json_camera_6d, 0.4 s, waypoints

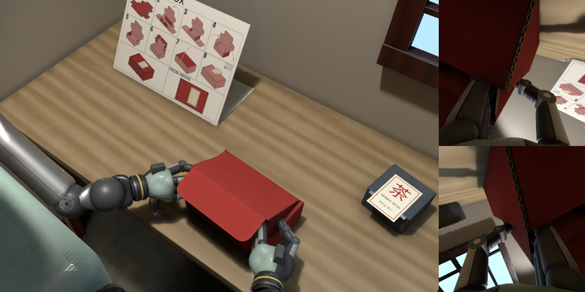R 129 172 1006, 21 -62 75, -95 -32 0, 0, tips 0 -7 143, 23 5 146, 0 8 147, -23 10 148. L -39 66 1099, 90 -18 41, -43 -54 72, 0, tips 0 9 144, 23 -5 146, 0 -6 146, -23 -7 147. Base. Camera 990, -1 -63 -78
{"right": {"position": [0.129, 0.172, 1.006], "rotation": [-0.244, 0.711, 0.659, -0.946, -0.325, -0.001], "gripper": 0.000, "thumb": [0.000, -0.007, 0.143], "index": [0.023, 0.005, 0.146], "middle": [0.000, 0.008, 0.147], "ring": [-0.023, 0.010, 0.148]}, "left": {"position": [-0.039, 0.066, 1.099], "rotation": [-0.094, 0.820, 0.564, -0.435, -0.544, 0.718], "gripper": 0.000, "thumb": [0.000, 0.009, 0.144], "index": [0.023, -0.005, 0.146], "middle": [0.000, -0.006, 0.146], "ring": [-0.023, -0.007, 0.147]}, "base": [0.000, 0.000, 0.000]}

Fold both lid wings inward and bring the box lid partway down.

{"right": {"position": [0.129, 0.175, 1.007], "rotation": [-0.240, 0.720, 0.651, -0.947, -0.320, 0.005], "gripper": 0.000, "thumb": [0.000, -0.008, 0.143], "index": [0.023, 0.006, 0.146], "middle": [0.000, 0.009, 0.147], "ring": [-0.023, 0.011, 0.148]}, "left": {"position": [-0.038, 0.064, 1.096], "rotation": [-0.085, 0.806, 0.585, -0.427, -0.560, 0.710], "gripper": 0.001, "thumb": [0.000, 0.011, 0.144], "index": [0.023, -0.007, 0.147], "middle": [0.000, -0.008, 0.146], "ring": [-0.023, -0.008, 0.147]}, "base": [0.000, 0.000, 0.000]}
